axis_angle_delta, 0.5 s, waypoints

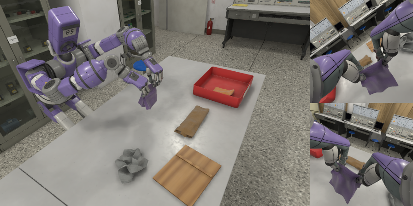R 695 4 1006, 2 34 -94, 100 5 4, 1, tips 16 35 125, 21 50 126, 4 51 125, -13 47 122. L 699 85 1007, 2 -7 -100, -99 15 -3, 0, tips 14 -36 125, 21 -50 126, 4 -51 126, -13 -47 122. Base. Camera 1199 -678 1543, -44 68 -59, 85 52 -4

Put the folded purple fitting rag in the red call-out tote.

right position: 0.0 0.0 0.0; gripper: 0.0; thumb: 0.2 3.0 -1.3; index: -0.2 -1.6 -0.7; middle: 0.0 -0.8 -0.4; ring: 0.0 0.1 0.0
left position: 0.0 0.0 0.0; thumb: 0.4 -2.9 -1.2; index: -0.1 1.8 -0.8; middle: 0.1 1.0 -0.5; ring: 0.0 0.0 0.0
base: 0.6 1.8 0.0
